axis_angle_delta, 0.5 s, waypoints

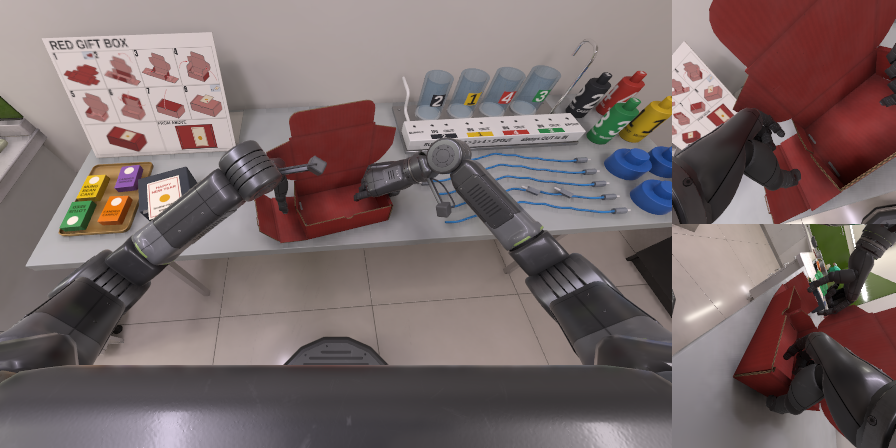R 491 -93 896, 35 16 -92, -19 98 9, 43, tips 15 7 124, 15 86 125, 6 43 74, -10 40 66, -22 39 60. L 450 122 952, -1 -4 -100, -99 -15 1, 38, tips 15 -10 124, 15 -83 125, 6 -44 74, -10 -40 66, -21 -39 60. Base. Head 0 58. Camera 62 0 1455, 53 0 -85, 0 -100 0

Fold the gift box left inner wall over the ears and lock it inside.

right position: 0.2 -0.6 5.5; gripper: 4.3; thumb: 0.0 0.0 0.0; index: 0.0 0.0 0.0; middle: 0.0 0.0 0.0; ring: 0.0 0.0 0.0; little: 0.0 0.0 0.0
left position: 0.0 0.0 0.0; gripper: 3.9; thumb: 0.0 0.0 0.0; index: 0.0 0.1 0.0; middle: 0.0 0.0 0.0; little: 0.0 0.1 0.0
base: 0.0 0.0 0.0
